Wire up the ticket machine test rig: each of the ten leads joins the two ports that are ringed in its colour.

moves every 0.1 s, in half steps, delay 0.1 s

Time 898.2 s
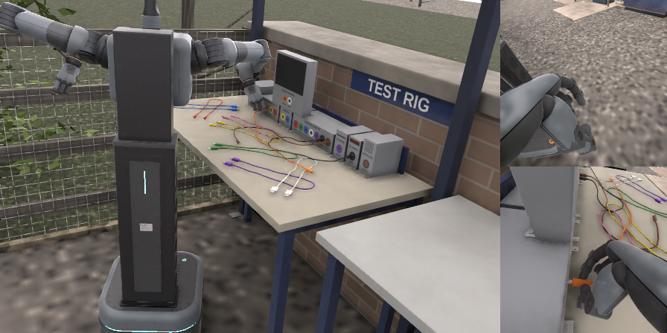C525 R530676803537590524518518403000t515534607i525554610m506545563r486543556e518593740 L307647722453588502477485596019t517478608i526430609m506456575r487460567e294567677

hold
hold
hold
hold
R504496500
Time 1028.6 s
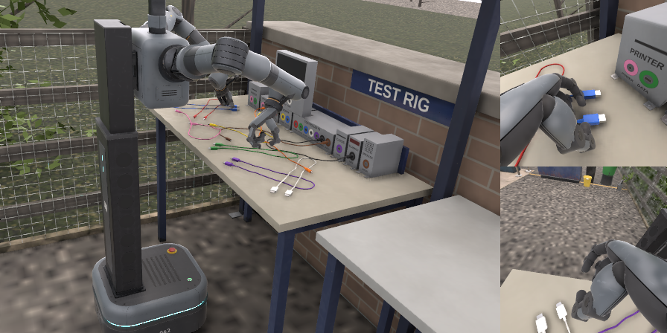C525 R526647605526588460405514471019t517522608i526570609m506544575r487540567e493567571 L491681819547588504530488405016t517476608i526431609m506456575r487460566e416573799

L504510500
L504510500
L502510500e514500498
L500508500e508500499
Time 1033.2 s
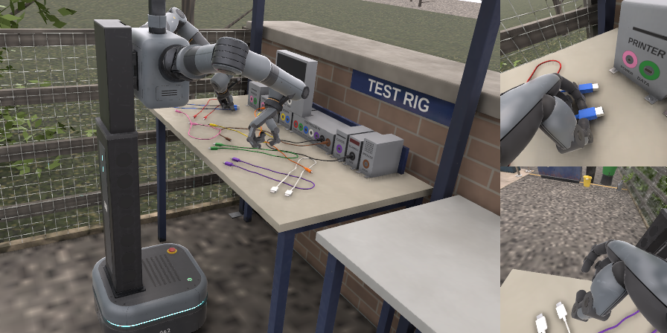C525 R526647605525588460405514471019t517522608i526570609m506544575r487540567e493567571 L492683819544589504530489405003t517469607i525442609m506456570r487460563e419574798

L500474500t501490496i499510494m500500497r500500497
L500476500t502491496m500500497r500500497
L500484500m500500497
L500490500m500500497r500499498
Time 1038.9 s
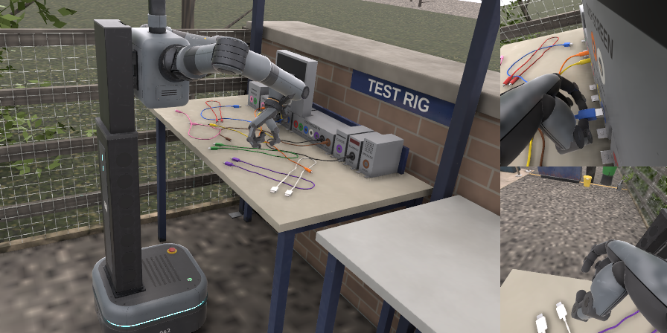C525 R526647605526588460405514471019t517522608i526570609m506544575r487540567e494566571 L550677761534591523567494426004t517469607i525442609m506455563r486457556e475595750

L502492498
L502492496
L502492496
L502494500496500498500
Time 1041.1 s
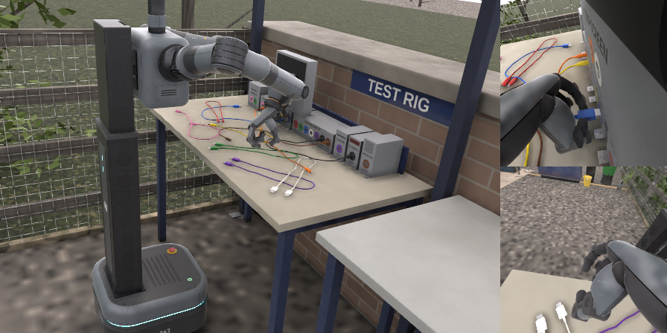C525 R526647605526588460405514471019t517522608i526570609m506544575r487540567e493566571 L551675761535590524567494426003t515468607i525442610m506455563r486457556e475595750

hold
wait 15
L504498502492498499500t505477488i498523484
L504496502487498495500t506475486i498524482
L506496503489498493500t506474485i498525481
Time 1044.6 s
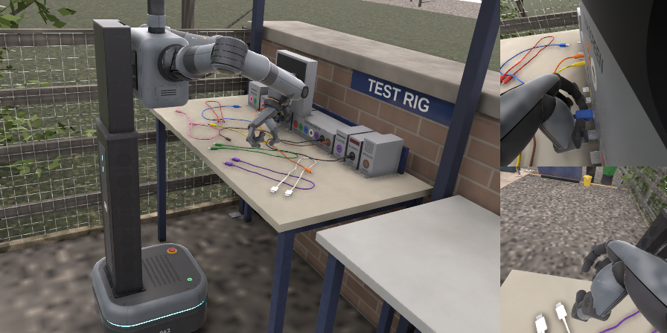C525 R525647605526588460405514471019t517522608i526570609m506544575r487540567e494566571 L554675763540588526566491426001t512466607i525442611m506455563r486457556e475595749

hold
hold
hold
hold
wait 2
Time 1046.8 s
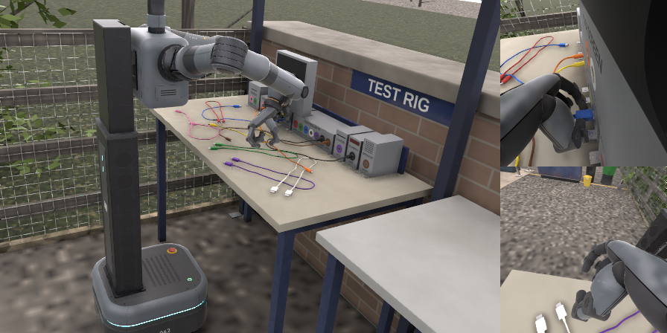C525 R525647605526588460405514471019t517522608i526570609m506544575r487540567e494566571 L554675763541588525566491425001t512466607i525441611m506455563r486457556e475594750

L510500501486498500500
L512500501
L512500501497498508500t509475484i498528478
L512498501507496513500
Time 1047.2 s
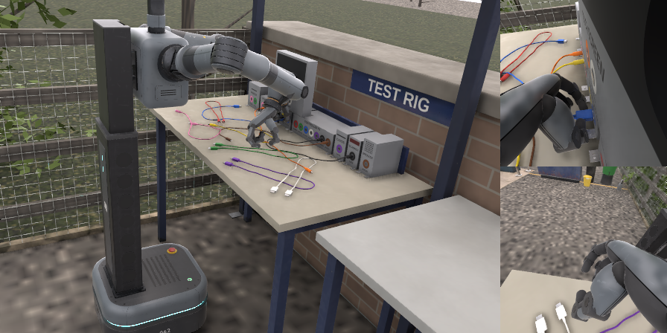C525 R525647605526588460405514471019t517522608i526570609m506544575r487540567e494566571 L554675763543588522565487425001t512466607i525441611m506455563r486457556e475594752

L512500503512496515500
L510502505512498515500
L511504505505498513500
L506504501500500502500
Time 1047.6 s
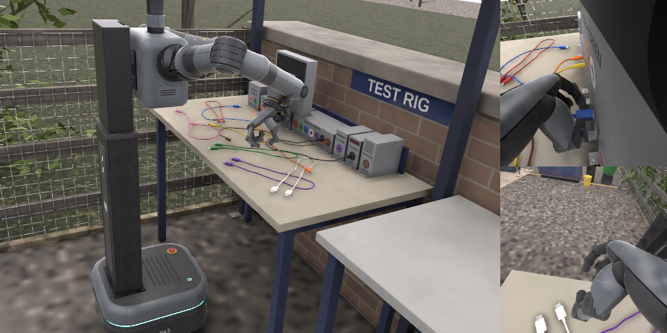C525 R525647604526588460406514471019t517522608i526570609m506544575r487540567e494566571 L554675763540587529566494425001t512465607i525441611m506455563r486457556e476596747

hold
hold
hold
L506504501
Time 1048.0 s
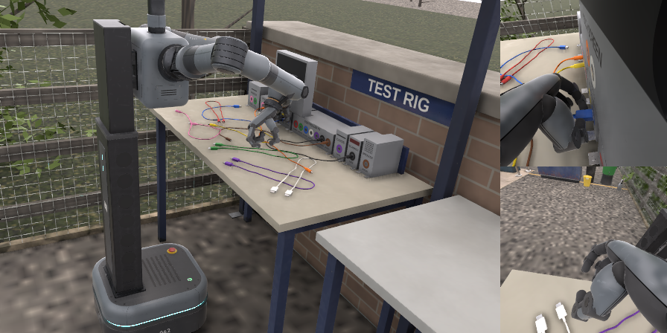C525 R525647604526588460405514471019t517522608i526570609m506544575r487540567e494566571 L554675763540587529566494425001t512465607i525441611m506455563r486457556e476596747

R504500502
L502504498
L500504498
L498504496
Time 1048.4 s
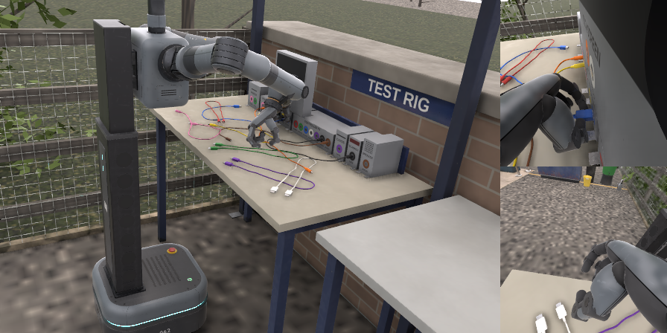C525 R526647605526588460405514471019t517522608i526570609m506544575r487540567e494567571 L554675763540587529566494425001t512466607i525441611m506455563r486457556e476595748

L496504496t509475485i498527479
Lt508483491i499520485m500500503r500501503
Lt506496498i500505494m500502507r500503506
Lt504505501i500495497m500501507r500503510
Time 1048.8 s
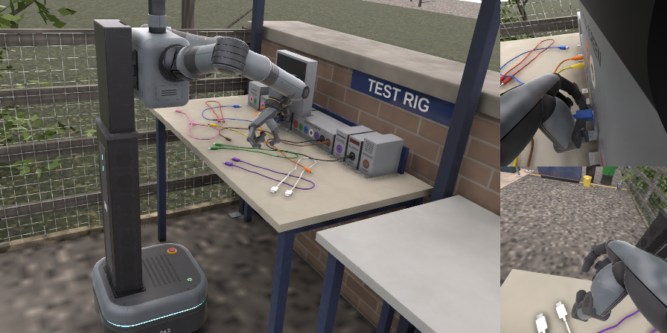C525 R526647605525588460405514471019t517522608i526570609m506544575r487540567e494567571 L554675763540587529566494425001t513466607i525442611m506456565r487458558e476595748

L498502498500500500500t504506501i501494498m500500506
Lt503506501i500494499m500499506r500500506
Lr500499504
Lt500501499i500499500
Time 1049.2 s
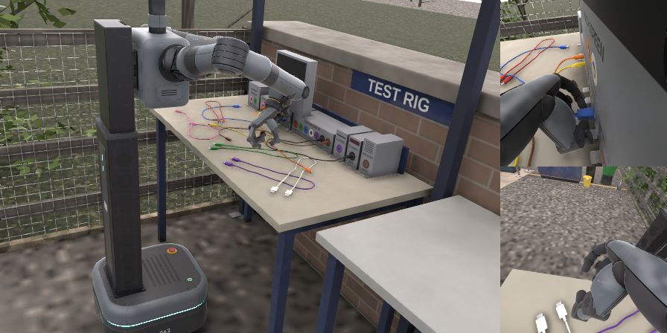C525 R526647605525588460405514471019t517522608i526570609m506544575r487540567e494567571 L554675762540587529566494425010t518472608i526435609m506456574r487460567e476595748

L500500500i500501500
hold
Lr500500499
hold
L498496498
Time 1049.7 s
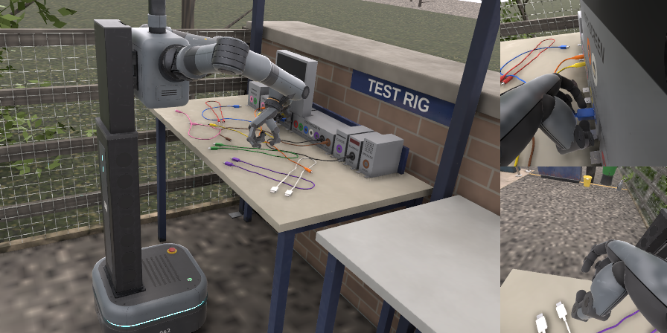C525 R526647605526588460405514471019t517522608i526570609m506544575r487540567e494567571 L554675762540587529566494425010t517472607i526436608m506456575r487459568e476595748

L490482495500498500500r500501499
R498500498 L483468492498492500500t500502500i500497500r500501499
L471460491498476500500
R498500500 L457460487498460500500r500500499
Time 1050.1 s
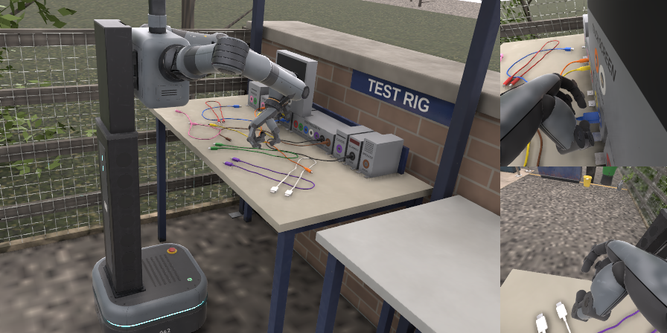C525 R526647605526588460405514471019t517522608i526570609m506544575r487540567e493566571 L550670761537587531572494431013t517474607i526433608m506456575r487460567e475591751

L451466487496452498500
L445474488496446498500
L443480490496444498500
L441486489496444498500
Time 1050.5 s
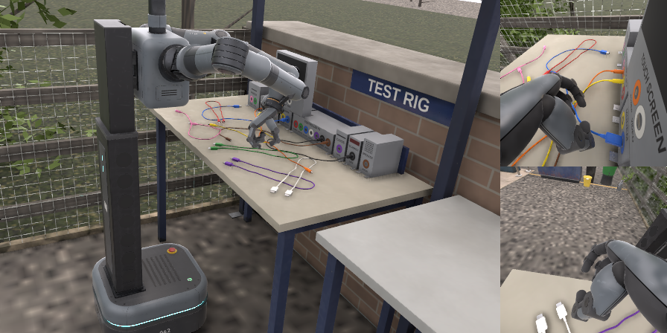C525 R526647605525588460405514471019t517522608i526570609m506544575r487540567e493566571 L538663758525588541593490464013t517474607i526433608m506456575r487460567e474589754

L439490491496444498500
L439492491498444498500e487502531
L439494491498444498500e484492532
L438496493498444498500e482486536
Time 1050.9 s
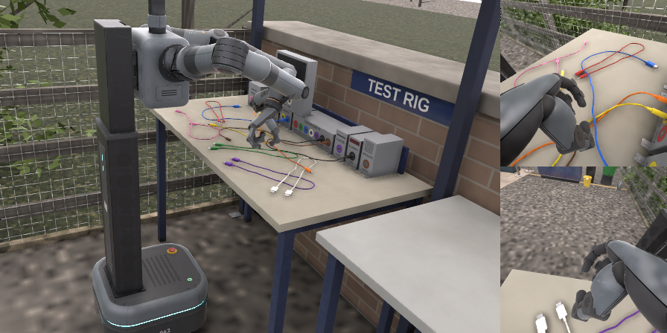C525 R526647605525588460405514471019t517522608i526570609m506544575r487540567e493567571 L524661756509588547599488504013t517474607i526433608m506456575r487460567e471588761

L438498493498444498500e473490543
L438502493498444496500e468500551
L438504495498444496500
L438506495498444496500
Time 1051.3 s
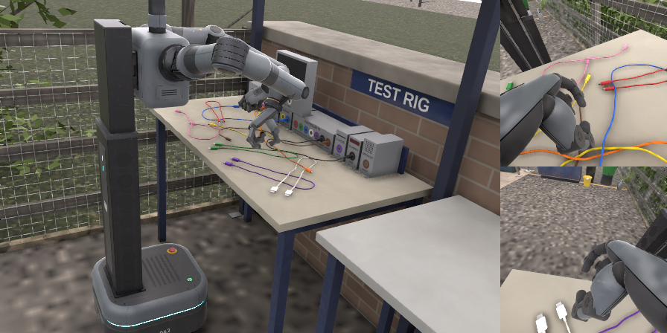C525 R526647605525588460405514471019t517522608i526570609m506544575r487540567e493567571 L510661755492588547588485544013t517474607i526433608m506456575r487460567e465587772

L440506495498444496500
L440508497498444498500
L442512498500444498500
L444514496500444496500
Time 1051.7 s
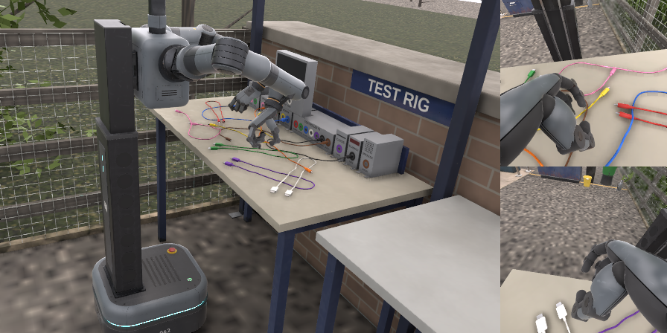C525 R526647605525588460405514471019t517522608i526570609m506544575r487540567e493567571 L496662754476588540562482576013t517474607i526433608m506456575r487460567e453589784

L448516496500444496500
L450520499502444498500
L452526499502446498500
L458532499502448498500
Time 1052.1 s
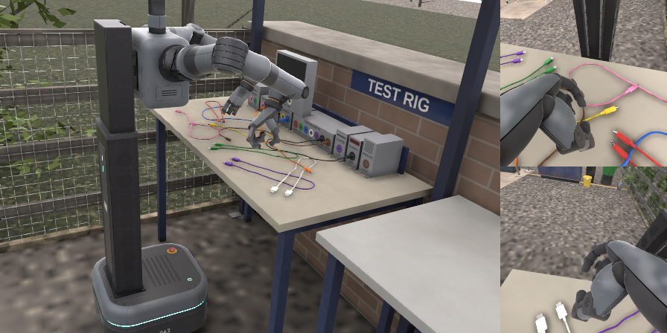C525 R526647605525588460405514471019t517522608i526570609m506544575r487540567e493567571 L485667752463588529525479595013t517474607i526433608m506456575r487460567e439590793

L466538500502456498500
L476542501502466498500
L488540501500482498500
L496534500500494500500
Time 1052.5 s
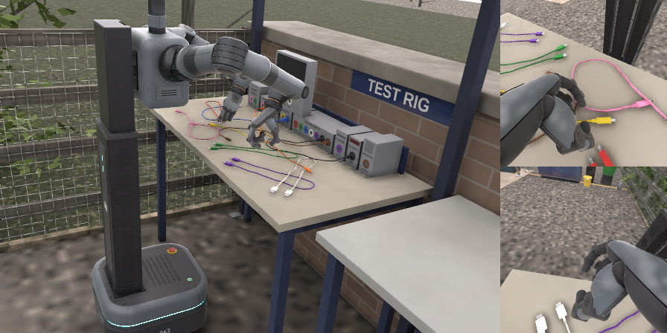C525 R526647605526588460405514471019t517522608i526570609m506544575r487540567e493567571 L479676752458588520500477597013t517474607i526433608m506456575r487460567e431593796

L500518500
hold
L500500500
hold
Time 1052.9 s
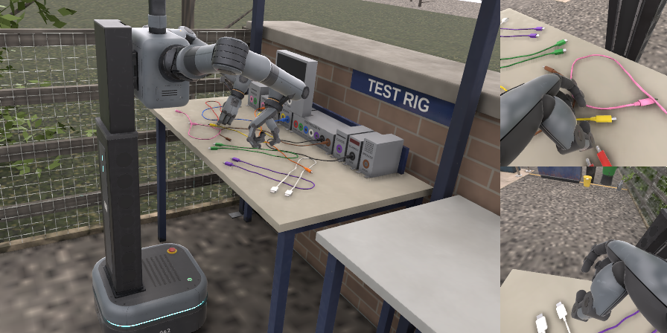C525 R526647605526588460405514471019t517522608i526570609m506544575r487540567e493567571 L479678752457588520499477597013t517474607i526433608m506456575r487460567e431594796

hold
hold
L498500502t500499500i500501500
L494500503t500496499i500503499m500500498r500500498
L490502503t500499500i500501500m500501500r500499500
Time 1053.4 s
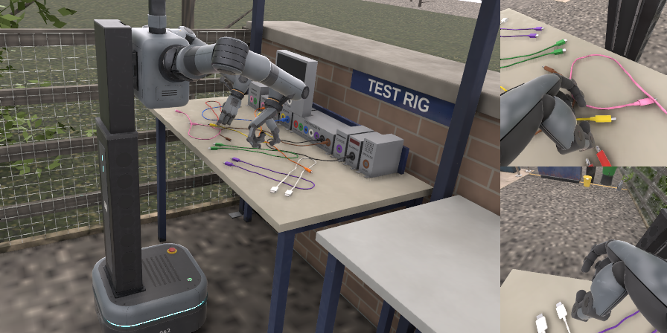C525 R526647605526588460405514471019t517522608i526570609m506544575r487540567e493567571 L479678752457588520499477597013t517474607i526433608m506456575r487460567e431594796

R500500502 L490504503t500501501i500500501r500500501
L490504503t500502501i500499501m500500501r500500501
R500500500 L490504501
L490504501
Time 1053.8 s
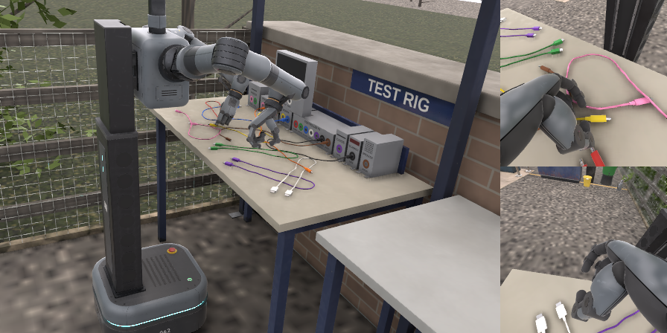C525 R526647605526588460405514471019t517522608i526570609m506544575r487540567e494567571 L476679753458588520499477597012t517474608i526434609m506456575r487460567e429594797

L492504501498502500500
L492504501
L492506501
L492506503
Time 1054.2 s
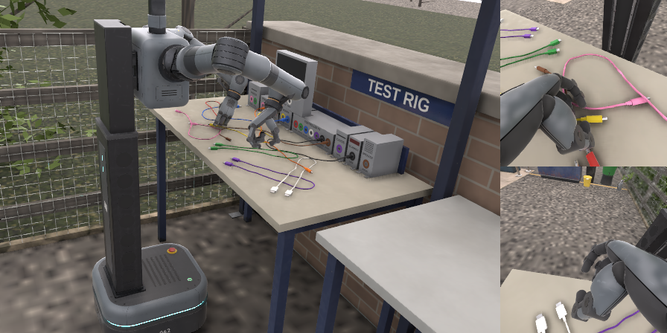C525 R526647605526588460405514471019t517522608i526570609m506544575r487540567e493567571 L474680753458588520500478598012t517474608i526434609m506456575r487460567e428594797

L494506503
L494508501
L494508501
L496508502
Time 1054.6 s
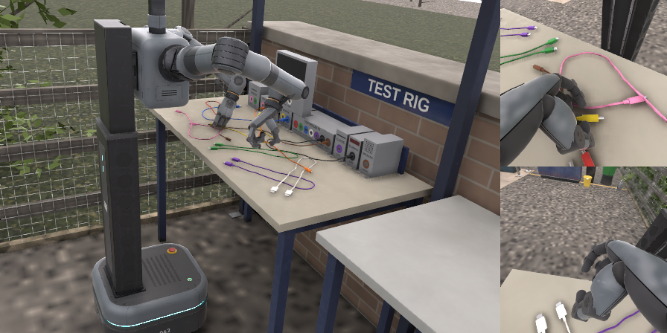C525 R526647605526588460405514471019t517522608i526570609m506544575r487540567e493567571 L473682754458588520500478598012t517474608i526434609m506456575r487460567e427594797

L496508502
L498510500
L500508500
L500508500
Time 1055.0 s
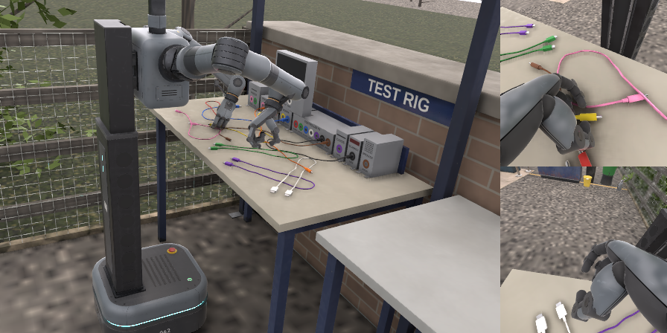C525 R526647605526588460405514471019t517522608i526570609m506544575r487540567e493567571 L473683754458588520500478598012t517474608i526434609m506456575r487460567e427595797

L500508500
L500498502
Li500498502
hold
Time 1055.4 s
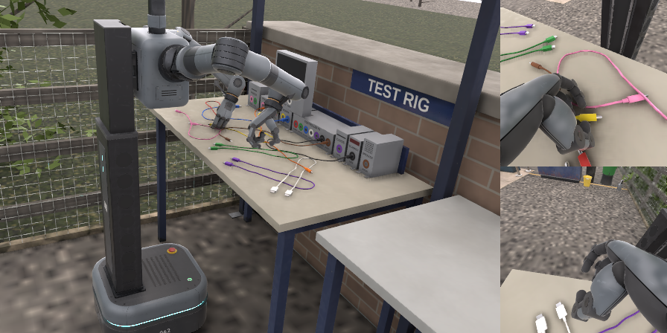C525 R526647605526588460405514471019t517522608i526570609m506544575r487540567e493567571 L473683754458589520500478598012t517474608i526434609m506456575r487460567e427595797

hold
Li500499501
hold
hold
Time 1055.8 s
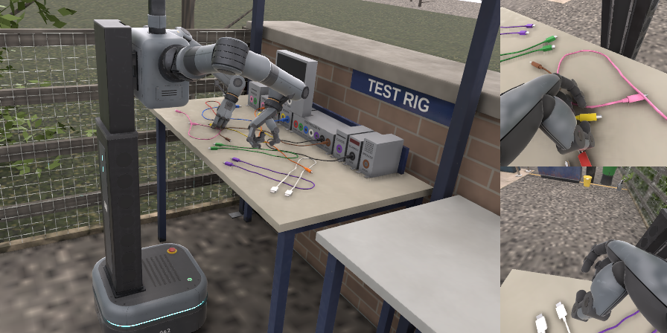C525 R526647605526588460405514471019t517522608i526570609m506544575r487540567e493567571 L473683754458589520500478598012t517474608i526434609m506456575r487460567e427595797

L498502500500502498500
L498502500499502494500i500498500
L498504500499500492500
L498504500499500492500
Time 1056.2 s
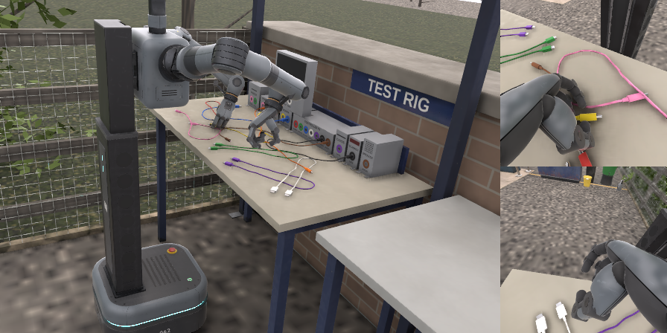C525 R526647605526588460405514471019t517522608i526570609m506544575r487540567e493567571 L473684754461590519500479598012t517474608i526434608m506456575r487460567e425595798

L500504500497502490500
L500504500497502490500i500497502
L500506502497500492500
L500500500500500502500
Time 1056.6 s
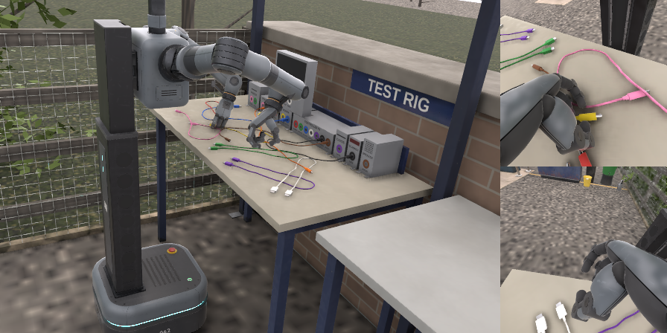C525 R526647605526588460405514471019t517522608i526570609m506544575r487540567e494567571 L473684754468593517500482598012t517474608i526434608m506456575r487460567e422594798

hold
Li500497502
Li500497502
L500502500502500500500
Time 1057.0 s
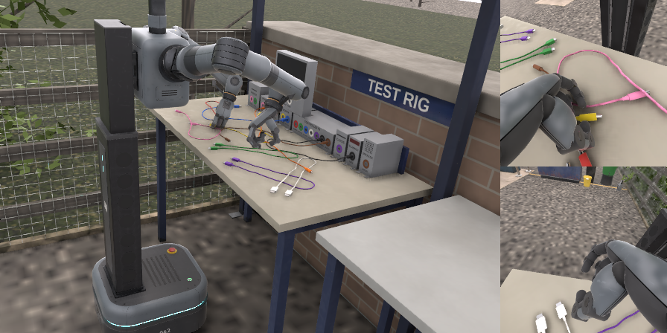C525 R526647605526588460405514471019t517522608i526570609m506544575r487540567e494567571 L473683754466592518500481598012t517474608i526434609m506456575r487460567e423595798

hold
L500504500t500496500i500503501
L500506500t500495500i500505500
L500508502
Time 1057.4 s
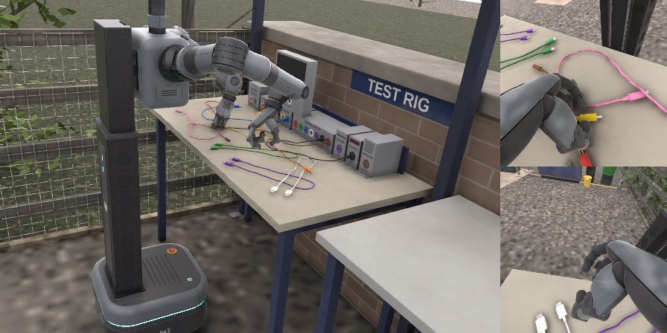C525 R526647605526588460405514471019t517522608i526570609m506544575r487540567e494567571 L473684753465592518501481598010t517472608i526435609m506456575r487460567e423595798

L500510504i500505500
L500510504i500504501
L499512506t500503500i500504501
Li500503501
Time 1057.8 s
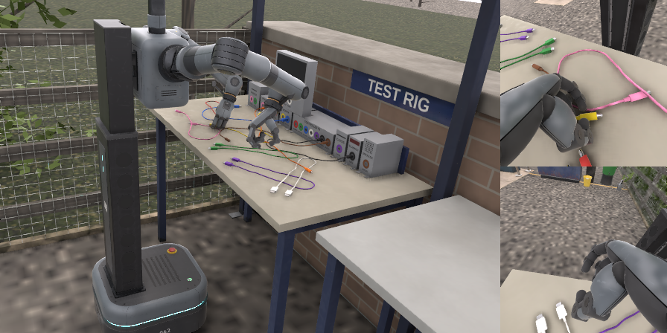C525 R526647604526588460405514471019t517522608i526570609m506544575r487540567e493567571 L473684753465592518501481598004t517470608i525442607m506456575r487460567e424595798

L499510506t500501500i500499501
Lt500496499i500500501m500500499r500500499
Lt501494498i500501500m500500497r500500497
L499504506t501494498i500503500
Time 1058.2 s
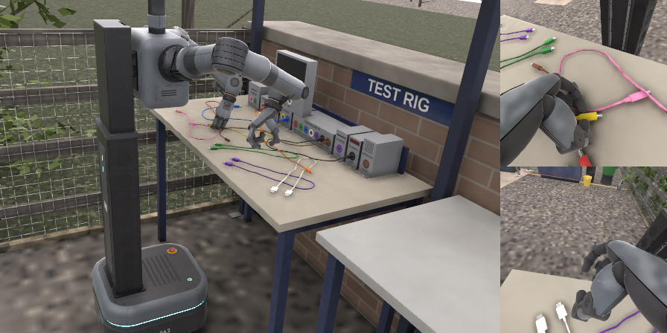C525 R526647604526588460405514471019t517522608i526570609m506544575r487540567e493567571 L473685753465592518500481598002t518468607i525444606m506456574r487460565e424595798

L499492506t501495499i500503500m500500497r500500497
L500482504t500494498i499504499m500500497r500500497
L500476502t500493498i499506498m500500497r500500497
L500474500i499507497m500500497r500500497
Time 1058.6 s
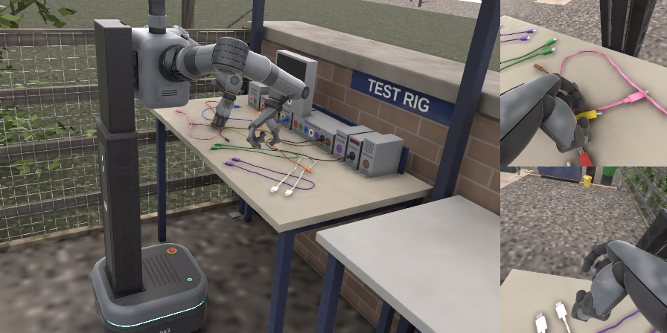C525 R526647605525588460405514471019t517522608i526570609m506544575r487540567e494567571 L472681754465592519500480598000t517466607i525444608m506456570r487460562e423593798

L500474498t501492497m500500497r500500497
L500478500i499508496m500500497
L500486502m500500497r500499498
L500492500m500500497
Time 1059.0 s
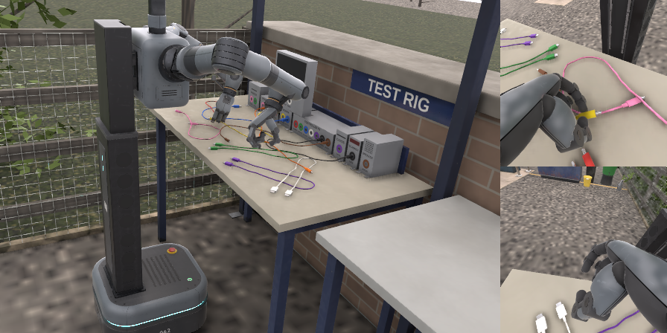C525 R526647605526588460405514471019t517522608i526570609m506544575r487540567e494567571 L472677754465592519500480598000t517466607i525444609m506456566r487459558e421591799

hold
Lm500499498r500499499
hold
hold
hold
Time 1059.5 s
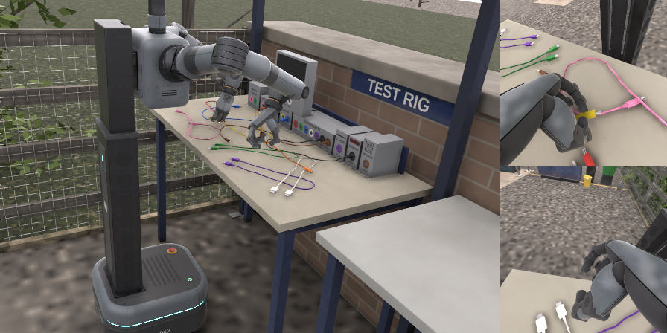C525 R526647605526588460405514471019t517522608i526570609m506544575r487540567e493567571 L473676754465592519500480598000t517466607i525444609m506455563r487458557e421591799

hold
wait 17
L502482500
L504466500500506500500t502489495i499511493r500499499
L514456502500522500500t502488495
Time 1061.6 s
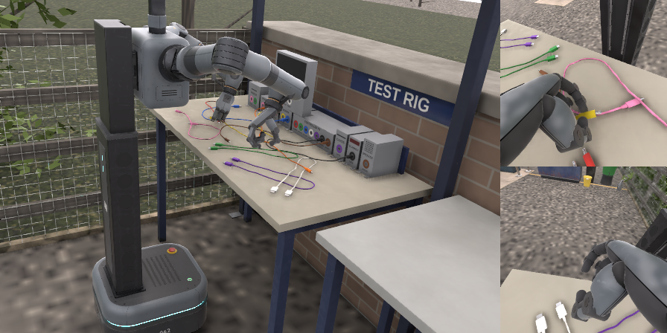C525 R526647605526588460405514471019t517522608i526570609m506544575r487540567e493567571 L473674754466592519501480598000t517466607i525444609m506455563r487458557e421589799

L524454501502538502500i499512493
L534462500504550502500
L540470502504554502500
L544478505504556500500
